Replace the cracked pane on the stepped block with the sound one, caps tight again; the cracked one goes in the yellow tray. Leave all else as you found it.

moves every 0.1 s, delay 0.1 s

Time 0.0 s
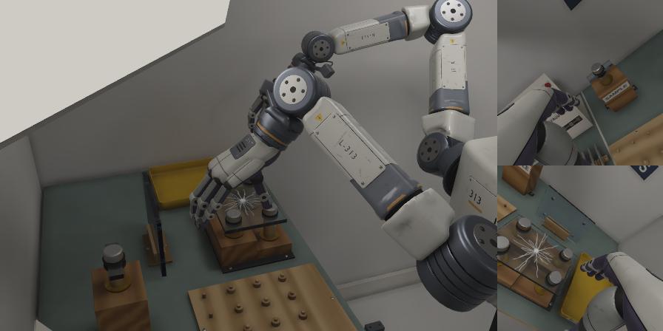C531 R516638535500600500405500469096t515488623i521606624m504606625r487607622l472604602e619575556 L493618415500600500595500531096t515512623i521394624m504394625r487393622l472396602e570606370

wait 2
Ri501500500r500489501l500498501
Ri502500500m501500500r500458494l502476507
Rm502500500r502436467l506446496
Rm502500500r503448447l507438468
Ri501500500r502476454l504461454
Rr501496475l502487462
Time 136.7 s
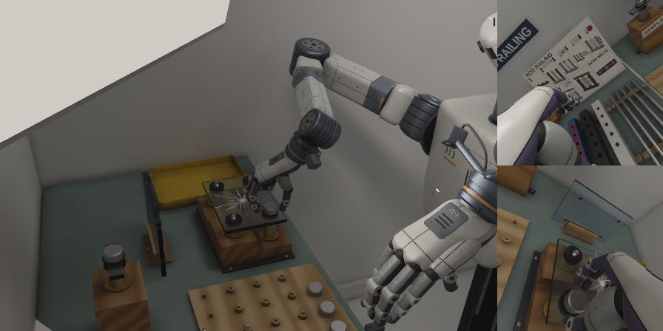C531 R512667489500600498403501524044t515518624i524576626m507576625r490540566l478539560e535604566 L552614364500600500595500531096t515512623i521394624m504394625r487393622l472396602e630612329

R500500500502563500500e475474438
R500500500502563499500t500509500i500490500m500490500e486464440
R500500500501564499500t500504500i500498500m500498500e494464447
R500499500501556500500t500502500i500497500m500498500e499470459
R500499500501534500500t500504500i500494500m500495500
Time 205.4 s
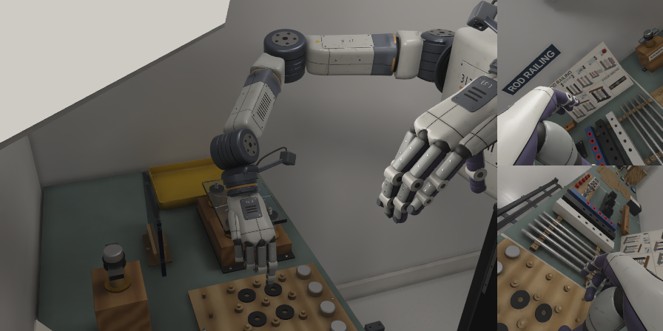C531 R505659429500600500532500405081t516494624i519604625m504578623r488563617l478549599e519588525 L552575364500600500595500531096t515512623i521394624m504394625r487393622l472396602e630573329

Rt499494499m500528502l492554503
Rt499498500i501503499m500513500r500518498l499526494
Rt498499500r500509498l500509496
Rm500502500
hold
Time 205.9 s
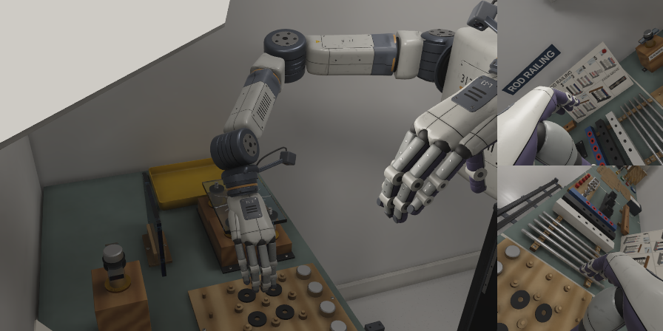C531 R505658429500600500532500405096t515488623i521604625m504606625r488607622l472604602e519588525 L552575364500600500595500531096t515512623i521394624m504394625r487393622l472396602e630573329

Rt500506502i500498501m500497500r500497500l500498501
R501499504501498501500t500517502i500488501m500488500r500488500l501491504
R502499510502495502500t500516501r500488500
R504498521503490503500i500490500m500489500r500488500l500495503
R507497530503486503500t500507499i500492499m500488500r500488500l500492503
R508496536504484504500t500512500i500491500m500488500r500488500l500480503
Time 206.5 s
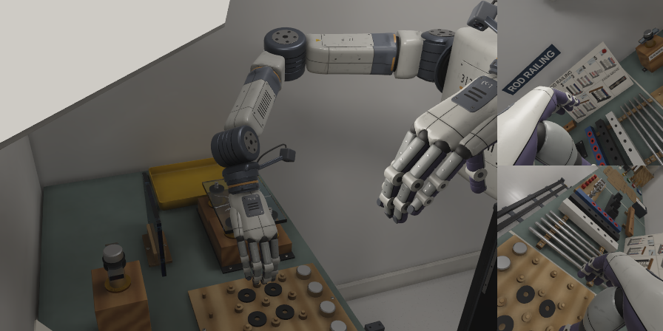C531 R506658434497600503540503409072t515505625i521591626m504593625r488593622l472596606e520587530 L552575364500600500595500531096t515512623i521394624m504394625r487393622l472396602e630573329

R508497538505483504500t500514500i500490500m500488500r500488500l500482502e503492523
R508497538505482505500t500512500i500489500m500488500r500488500l500487500e504489521
R509497538505482504500t500509500i500489500m500488500r500488500l500495500
R509497538505483504500t500508500i500488500m500488500r500489500l500495500
R508497539506483504500t500502499i500497499m500499499r500495500l500497500
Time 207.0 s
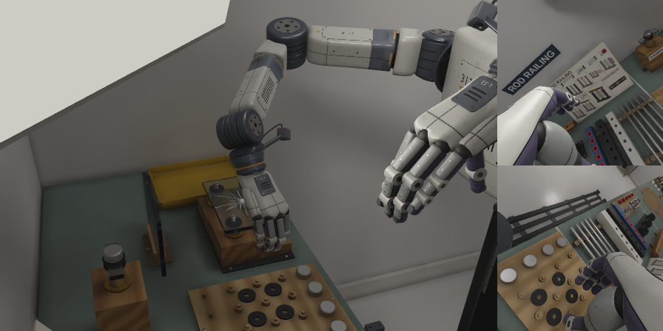C531 R510656454487599508566514426036t515522625i521573626m504572626r488572622l472574609e522584541 L552575364500600500595500531096t515512623i521394624m504394625r487393622l472396602e630574329

R508497538506483504500t500501500i500496500m500497500r500498500l500498500
R508496538506482504500t500501500i500497500r500499500l500498500e507491521
R509497538505482504500t500505500i500494500m500496500e508491522
R508497538505483504500t500501500i500498500m500499500e508491520
R509499538505483504500t500502500m500499500e509494521
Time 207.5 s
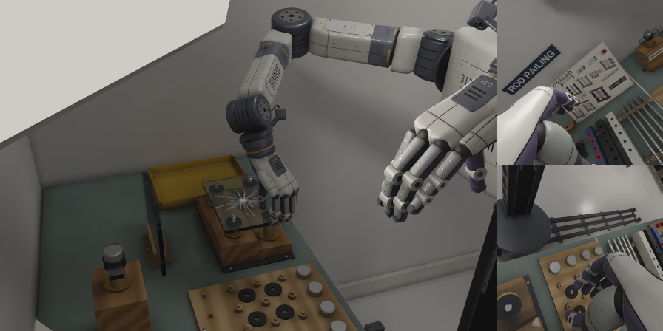C531 R513655473477597511583525450027t515526624i521566626m504569625r488569622l472571609e525580551 L552575364500600500595500531096t515512623i521394624m504394625r487393622l472396602e630573329

R509501538505482505500e510494522
R510503538504480508500
R511505539503478511500
R512507539502476513500
R512508539502475514500
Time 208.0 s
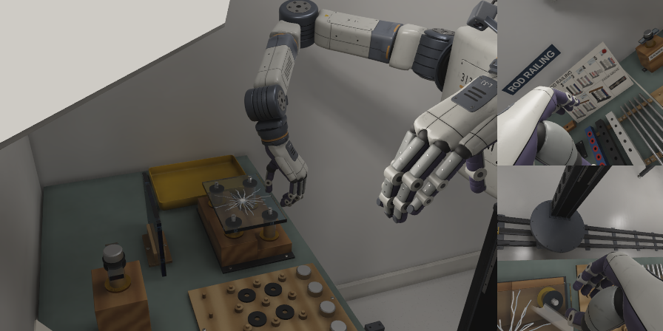C531 R517656491460591505589541482027t515526624i521567626m504568625r488569622l472571609e532578565 L552575364500600500595500531096t515512623i521394624m504394625r487393622l472396602e630573329

R512510539502475514500
R512511538501476515500
R510515536500478517500
R508520533499480520500
R504525527497485524500
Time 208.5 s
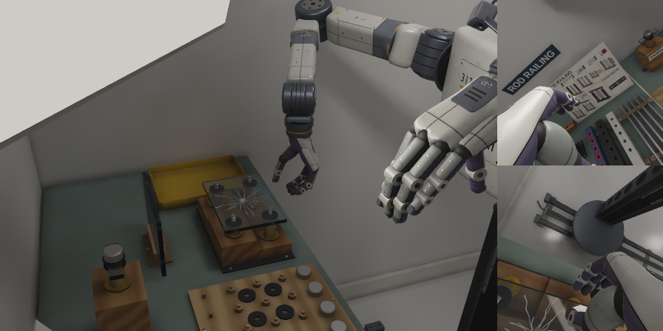C531 R521661507440579488578561512027t515526624i521567626m504568625r488569622l472571609e546582583 L552575364500600500595500531096t515512623i521394624m504394625r487393622l472396602e630573329

R501529519495490527500
R497528513493493529500
R494524507491495530500e526524516
R492517503491497527500
R493511500493499521500
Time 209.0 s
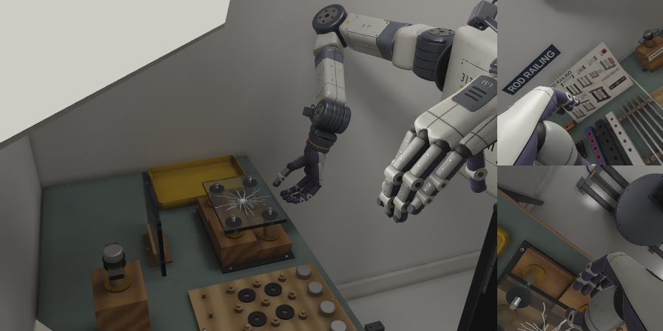C531 R519672514414543471541590514027t515526624i521567626m504568625r488569622l472571609e559593592 L552575364500600500595500531096t515512623i521394624m504394625r487393622l472396602e630573329

R494504499495500513500t500503499i500497499m500499499r500498500l500498500
R496502498498500506500t500506499i500496499m500498499
Rt500502500i500498500m500499500r500498500
Rt500503499i500498499m500499500
Rt500502500i500498500m500499500
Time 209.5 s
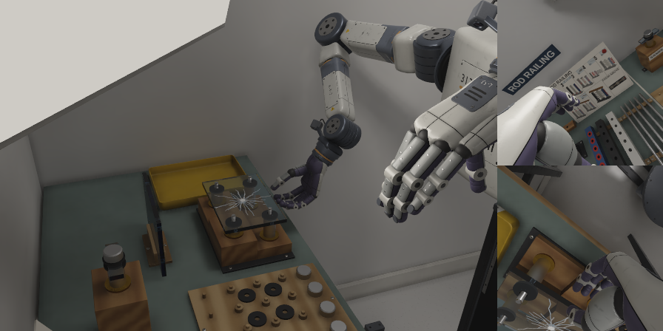C531 R517673513409528469526596509019t516531624i521563625m504566625r488567622l472569609e559595592 L552575364500600500595500531096t515512623i521394624m504394625r487393622l472396602e630573329

Rt500498500i500501500m500499500
hold
R499500500500500501500
R497500499499500503500
R493501498498500506500
R486502496496500509500
R481503494495500513500
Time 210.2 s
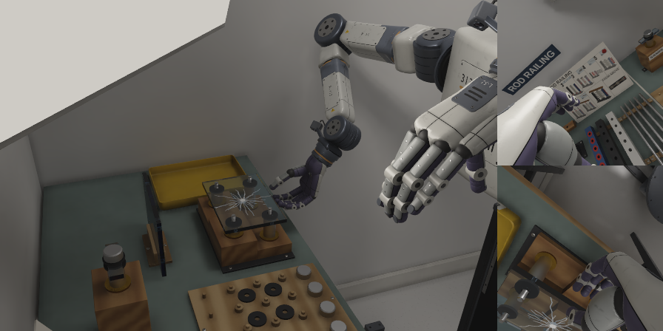C531 R514673513407520469519598507023t515528624i521565625m504566625r488567622l472569609e558596591 L552575364500600500595500531096t515512623i521394624m504394625r487393622l472396602e630573329

R477503492495500514500
R476503491496499513500
R475501491497499510500
R476501492498500506500
R478500492499500503500
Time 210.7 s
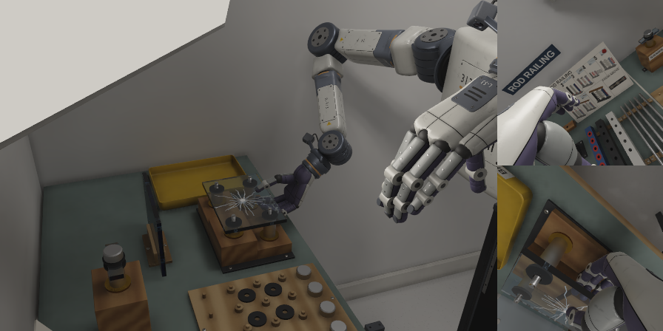C531 R504673509406501467501600501023t515528624i521565625m504566625r488567622l472569609e553601586 L552575364500600500595500531096t515512623i521394624m504394625r487393622l472396602e630573329

R481500493
R484500495
R488500497
R493500498
hold
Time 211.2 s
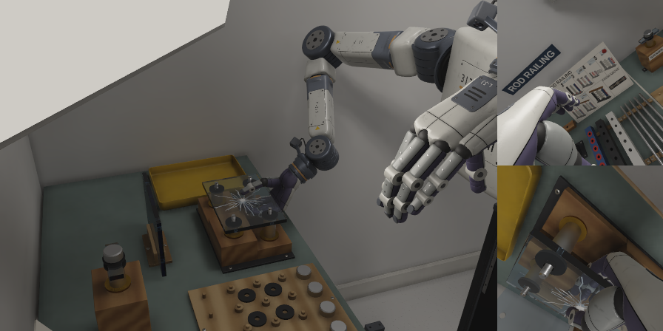C531 R496673506406500467500600500023t515528624i521565625m504566625r488567622l472569609e550602584 L552575364500600500595500531096t515512623i521394624m504394625r487393622l472396602e630573329

R500500500
Rt500503500i500496500m500496500r500495500l501495500
hold
Ri500496500m500496500r500495500l500495500
Rt500503500i500496500m500496500r500495500l500495500
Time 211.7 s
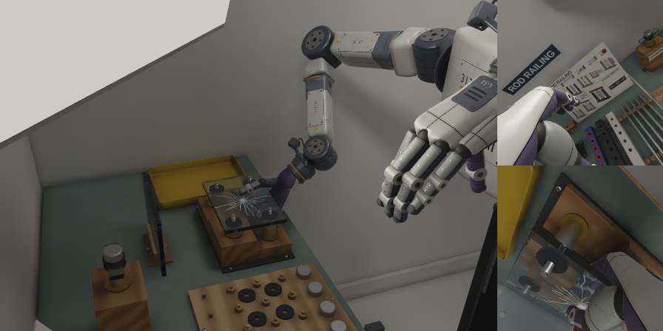C531 R496673506406500467500600500016t515531624i521562625m504562625r488562622l473564609e550602584 L552575364500600500595500531096t515512623i521394624m504394625r487393622l472396602e630573329

Ri500496500m500496500r500495500l500495500
Rt500503500i500496500m500496500r500495500l500495500
Ri500495500m500495500r500497500l500495500
Rt500503501i500501500m500495500r500500499l500495500
Rt499503501i500501500m500501500r500501499l500495500
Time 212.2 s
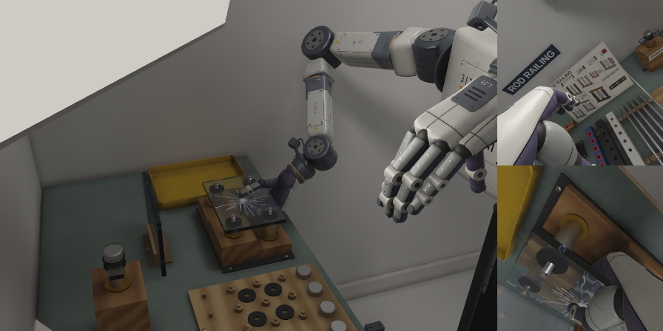C531 R496674506406500467500600500009t516534624i521558626m504557626r488558622l472557609e550602584 L552575364500600500595500531096t515512623i521394624m504394625r487393622l472396602e630573329

Rt499504500l501500500
Rt500503499i500497500m500497499l501498499
Rt501511496i500493498m500494498l501497499
Rt502518493i499489496m500492497r500498500l500498499
Rt502520492i499489496m500492497l501498499
Rt502520492i499489496l501497499
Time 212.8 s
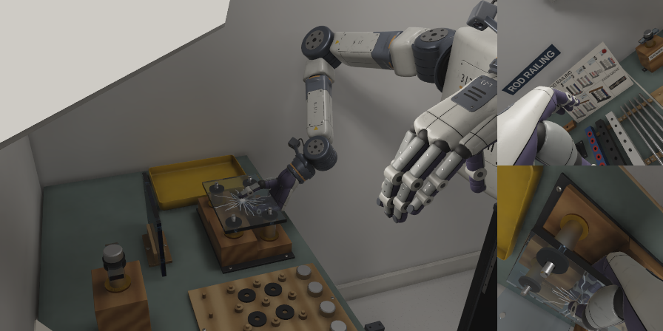C531 R496674506406500467500600501005t515537624i521557625m504557625r488558621l472556609e550602584 L552575364500600500595500531096t515512623i521394624m504394625r487393622l472396602e630573329

R500495500m501492497r500498499l501498499
R500491500r500497499
R500487499
R501486499
R501484499499500500500t501517493i499487495m500491496l500499500
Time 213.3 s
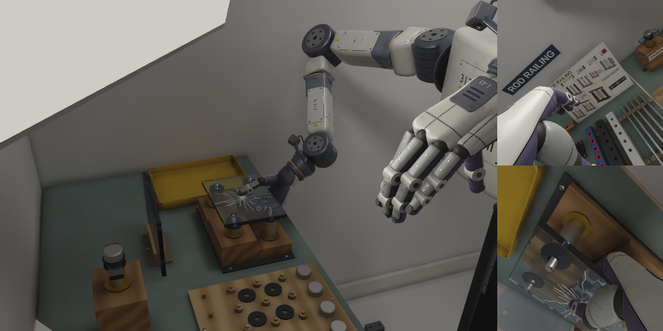C531 R496670506406500467500600501004t516539623i521559626m504557626r487557621l472556609e550600585 L552575364500600500595500531096t515512623i521394624m504394625r487393622l472396602e630573329

R500483500
R500480499t500516494i500485494
R501478500
R500476500
R500479500
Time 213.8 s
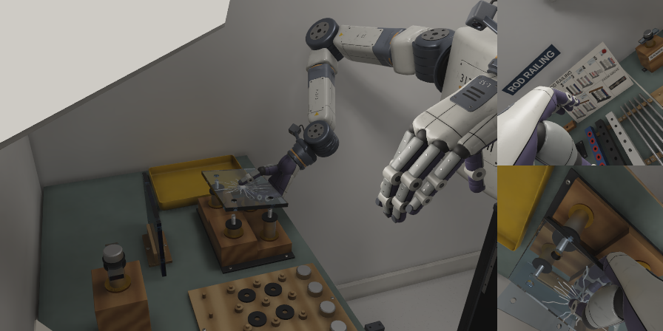C531 R496661506405500467500600500004t516539623i522559626m503557626r487557621l472556609e553596588 L552575364500600500595500531096t515512623i521394624m504394625r487393622l472396602e630573329

R501486499
hold
hold
hold
R498497505499504499500t499516493m501490495
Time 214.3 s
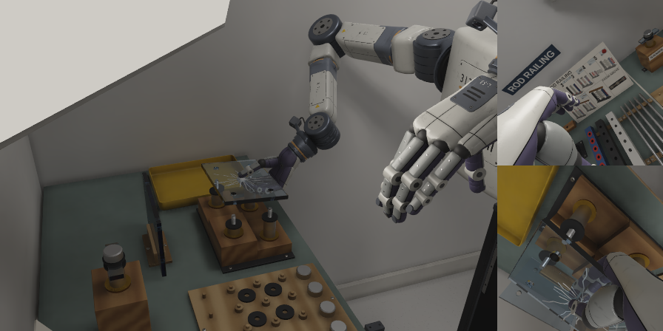C531 R496659506405500467500600500004t516539623i522559626m503557626r487557621l472556609e554595589 L552575364500600500595500531096t515512623i521394624m504394625r487393622l472396602e630573329

R494495511499509497500e497494498
R488491521499516493500
R484489527499521490500
R482489532499524489500t498516494i498485494
R481490533499525489500
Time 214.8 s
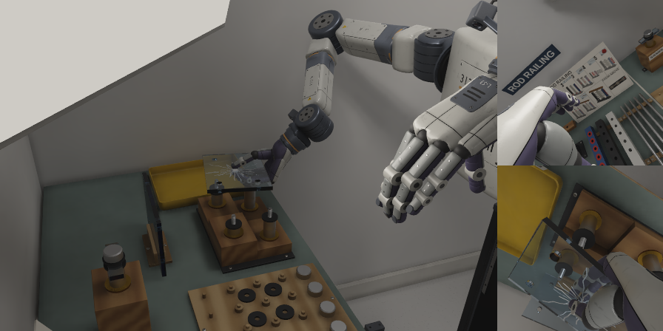C531 R490656517401511493512599497004t516539623i522559626m503557626r487557621l472556609e554592589 L552575364500600500595500531096t515512623i521394624m504394625r487393622l472396602e630573329

R481492534499526488500
R481493533499526488500
R480496532499526488500
R480500531499526489500
R480504531498526489500
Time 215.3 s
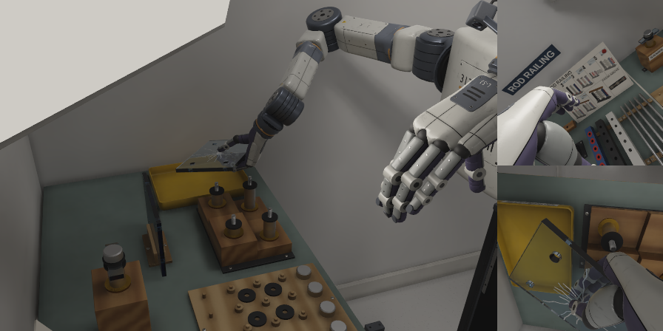C531 R480655535411531534528595487004t515539623i521559626m503557626r487557621l472556609e550589586 L552575364500600500595500531096t515512623i521394624m504394625r487393622l472396602e630573329

R480507532496526490500
R480510532494526491500
R480513533494526491500e487499488
R480517532494526491500
R480519531494525492500t498515494r501497499l501499500
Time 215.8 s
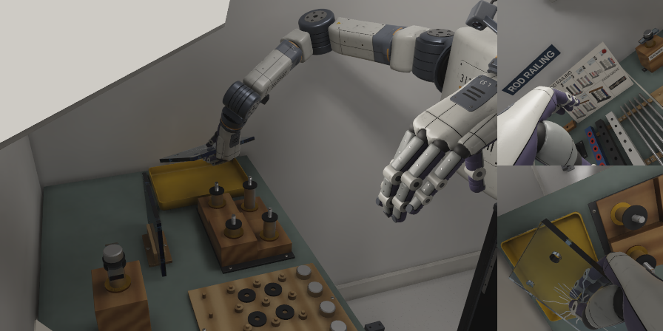C531 R470663553443549566534587464004t515538624i521559626m503557626r487557621l472556609e543589580 L552575365500600500595500531096t515512623i521394624m504394625r487393622l472396602e630573329

R480522531494525492500 L501500499
R481522530495524492500
R484517524496520493500
R490512516497514496500
R495504508498507498500
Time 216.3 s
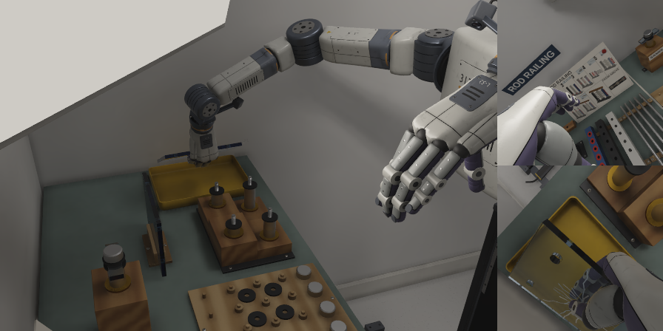C531 R464673565472559575529580448004t515538624i521558626m503557626r488557621l472556609e536595570 L551575365500600500595500531096t515512623i521394624m504394625r487393622l472396602e630573329

hold
R501497500
hold
R501498500501500501500
hold
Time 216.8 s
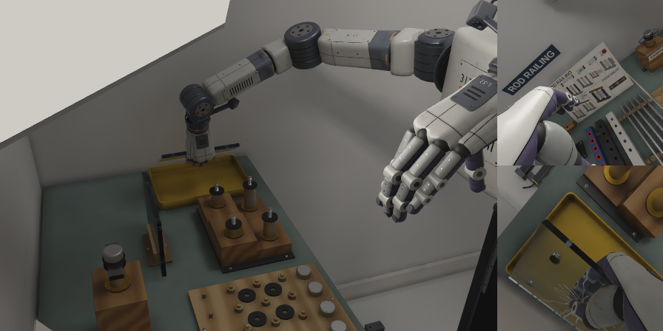C531 R464674566473560576529580447005t515538624i521558626m503557626r488557621l472556609e535595569 L552575365500600500595500531096t515512623i521394624m504394625r487393622l472396602e630573329

Rm501489494l500499500
hold
hold
hold
R501496499
hold
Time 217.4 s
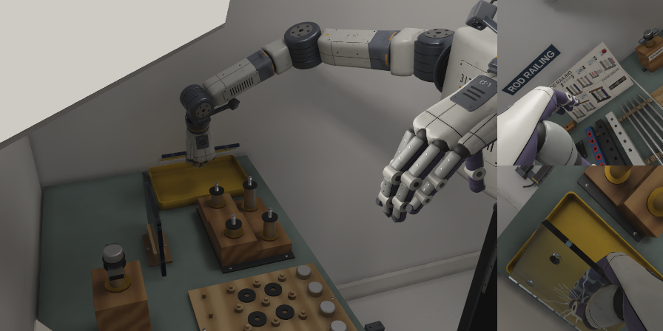C531 R464673566473559576528580447004t515538624i521558626m503557626r488556621l472555610e535595570 L551575365500600500595500531096t515512623i521394624m504394625r487393622l472396602e630573329

hold
hold
R502503498
R503510498500499501500
R503516498500498501500
R502517498
